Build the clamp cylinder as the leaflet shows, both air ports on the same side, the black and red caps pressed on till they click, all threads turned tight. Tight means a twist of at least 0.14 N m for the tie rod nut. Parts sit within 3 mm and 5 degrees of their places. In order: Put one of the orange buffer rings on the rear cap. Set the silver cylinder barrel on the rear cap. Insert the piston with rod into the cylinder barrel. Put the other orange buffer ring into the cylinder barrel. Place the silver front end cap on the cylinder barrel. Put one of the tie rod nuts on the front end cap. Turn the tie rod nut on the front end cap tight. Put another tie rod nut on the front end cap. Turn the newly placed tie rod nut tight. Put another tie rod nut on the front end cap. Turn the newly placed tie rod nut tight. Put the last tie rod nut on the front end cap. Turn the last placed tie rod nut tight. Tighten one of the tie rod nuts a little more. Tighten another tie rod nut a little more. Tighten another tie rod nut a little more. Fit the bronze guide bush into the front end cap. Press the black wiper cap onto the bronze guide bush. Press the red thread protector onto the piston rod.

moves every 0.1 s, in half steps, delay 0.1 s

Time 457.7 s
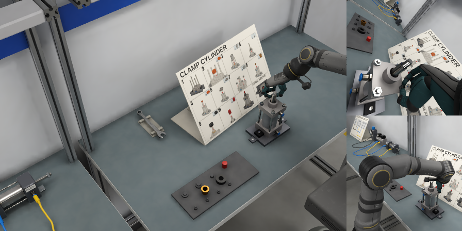C546 R582768530501600500401501512002t511528591i516549593m505537553e651701468

R501502504500518500500
hold
hold
hold
R500500503500500500500
hold
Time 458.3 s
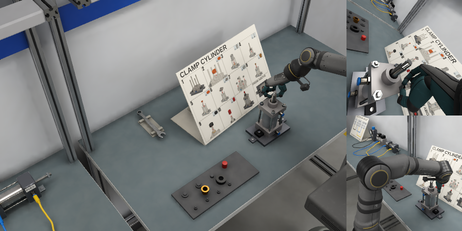C546 R582768530501600500402501520003t511528591i516549593m505538552e652700467

hold
hold
R500500503500500500500t510526480
hold
hold
hold
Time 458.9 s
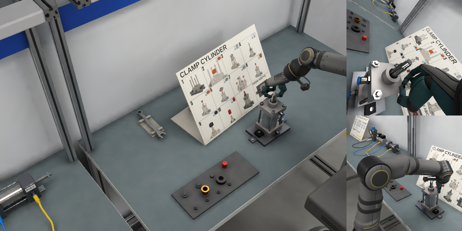C546 R582768530501600500402501519003t512528591i516549593m505538552e652700467

Rt509526482i506475477
Rt505513493i502486491
Rt500499500i500499500
Ri500501500
Rt500498500i500502500
Rt500498500i500503500
R500500500t500496500i499504500
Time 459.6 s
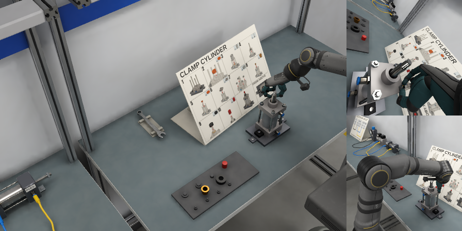C546 R582768530501600500402501519005t512526591i516550593m505538552e652700467

Rt501494500i499507499m500499504
Rt502497500i499505499m500500505
Rm500500505
Rt502501500m500500505
Ri499499499m500500504
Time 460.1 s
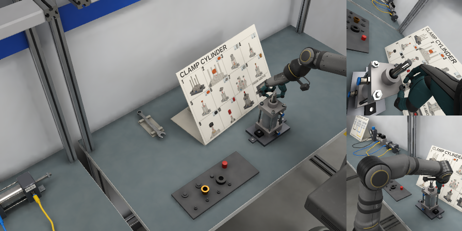C546 R582768530501600500402501519012t513522591i515556592m505538557e652700467

Rm500499504
hold
hold
R501482501500502500500
R501460504
R501428504
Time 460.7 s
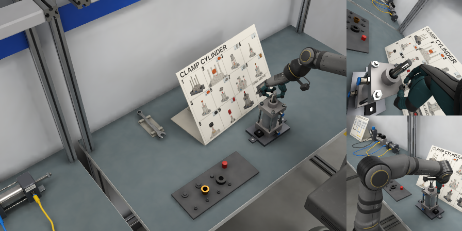C546 R582768530501600500402501520011t514523591i514556592m505536562e652700467

R501410501
R500406489
R498418474500496500500
R495444447500492500500
R493470425500488500500
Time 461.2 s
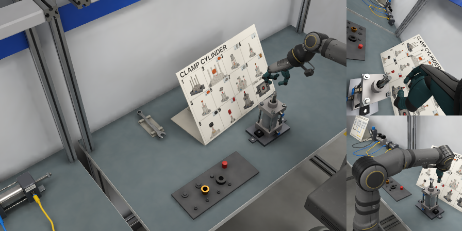C546 R582750528501600500402501520011t514523591i514556592m505536562e655699464

R494492416500486500500
R495510426499488501500
R495540450499492501500
R497570473
R499590490500498500500
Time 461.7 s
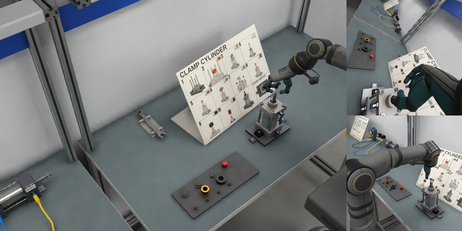C546 R580748513500600500401500511011t514523591i514556592m505536562e661699456

R500594497
R501580501
R501558501
R500532503
R500514503
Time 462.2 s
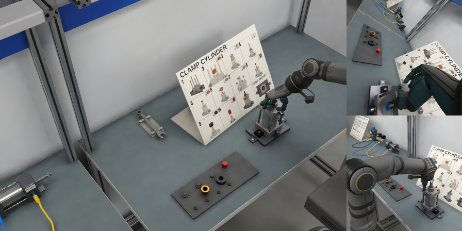C546 R580767511500600500401500510011t514523591i514556592m505536562e659699458

hold
R501500501
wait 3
R500498500499498499500
R501498499
hold
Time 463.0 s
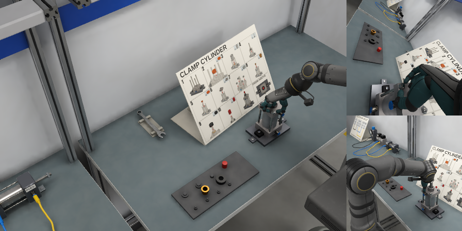C546 R580769511500600500401500510011t514523591i514556592m505536562e659699458

R501498501500498500500
hold
hold
hold
R500500500t501505500i501495500
hold
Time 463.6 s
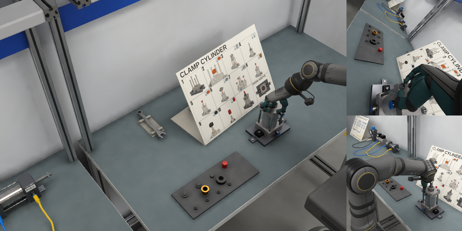C546 R580768511500600500400500509011t514523591i514556592m505536562e659699458

Rt500504500
Ri500495500
Rt500501499i500495500
Rt500497500i500499500
Rt501508495i502491494m500500499
Rt502518489i504483487m500500497
Rt504525483i506478481
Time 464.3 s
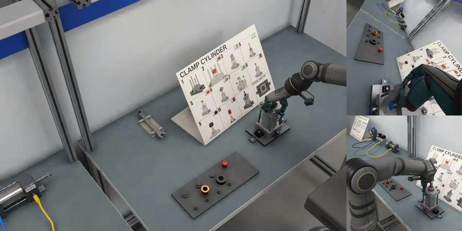C546 R580768511501600500400500509002t515528590i515549591m505536561e659699458

Rt503523484m500500497
Rt504525483i506476480m500500497
hold
Ri506475479m500500497
Rt503524482
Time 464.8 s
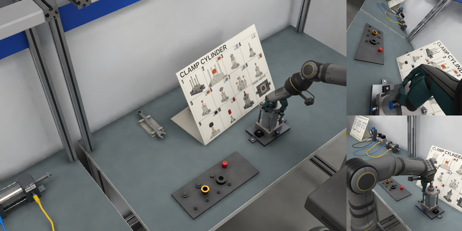C546 R580768511501600500400500509002t515528590i515549592m505537557e659699458

hold
Rm500500498
hold
hold
Rm500501499
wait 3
R500502500499514501500
R500502500499528501500
R500502500500538500500
